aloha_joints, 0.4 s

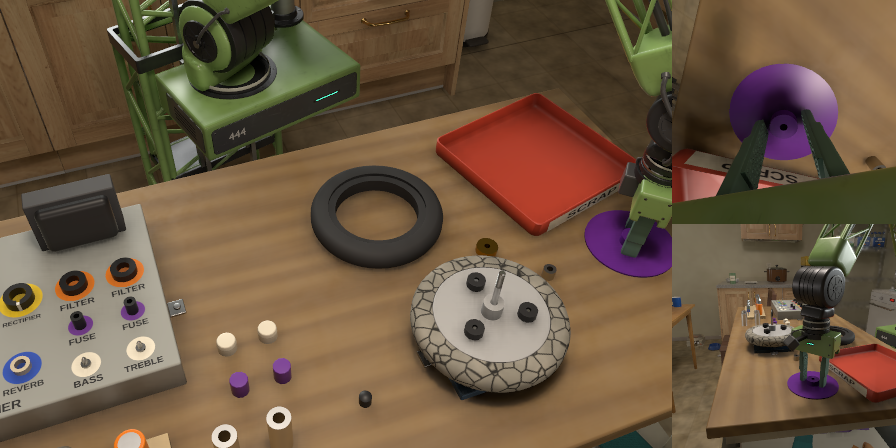R joints -19 40 103 0 37 167, 809 251 7, 0 0 -100, 52 -85 0, 44. Torso joints 567. Base. Camera 1106 -507 769, -55 40 -73, 58 81 0
[-0.324, 0.693, 1.806, 0.001, 0.643, 2.917, 0.43, 0.567, 0.000, 0.000, 0.000]

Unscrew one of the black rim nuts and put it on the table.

[-0.305, 0.639, 1.787, 0.001, 0.715, 2.924, 0.30, 0.567, 0.000, 0.000, 0.000]
